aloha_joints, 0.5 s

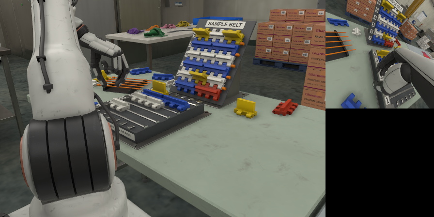R joints -64 38 69 -68 99 78, 475 525 110, 2 -1 -100, 81 -59 2, 29, tips 21 41 176, 33 92 178, 8 92 178, -14 57 94, -30 56 84. Torso joints 406. Base. Camera -85 -353 402, 64 68 -37, 72 -69 -3
[-1.115, 0.664, 1.202, -1.195, 1.728, 1.367, 0.22, 0.021, 0.041, 0.176, 0.033, 0.092, 0.178, 0.008, 0.092, 0.178, -0.014, 0.057, 0.094, -0.030, 0.056, 0.084, 0.406, 0.000, 0.000, 0.000]

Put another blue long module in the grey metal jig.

[-1.232, 0.904, 0.891, -1.274, 2.122, 1.431, 0.22, 0.021, 0.040, 0.176, 0.034, 0.091, 0.178, 0.008, 0.091, 0.178, -0.014, 0.057, 0.094, -0.030, 0.056, 0.084, 0.406, 0.000, 0.000, 0.000]
